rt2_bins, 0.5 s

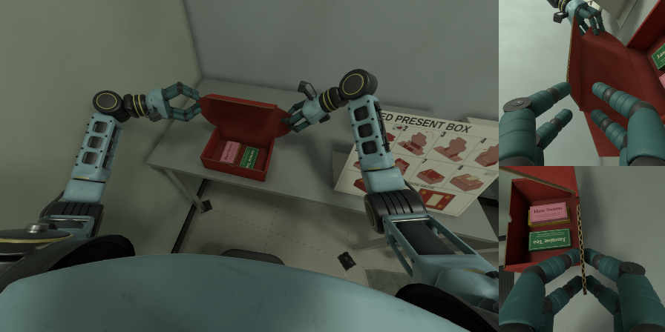R 573 -62 961, 17 62 -77, 97 -25 1, 0, tips 19 -6 131, 19 6 130, -19 9 131, -19 -4 130. L 542 241 1034, 43 -89 -14, -25 3 -97, 22, tips 19 19 131, 19 -19 131, -19 -19 131, -19 19 131. Base. Head 8 58. Camera 122 11 1371, 52 7 -85, 14 -99 0

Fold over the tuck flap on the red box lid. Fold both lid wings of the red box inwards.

0 128 128 128 128 128 128 255 128 128 128 128 128 128 128 128 128 128 128 128 157 145 117 155 191 151 202 128 129 128 128 128 128 128 128 128 128 129 128 128 128 128 128 128
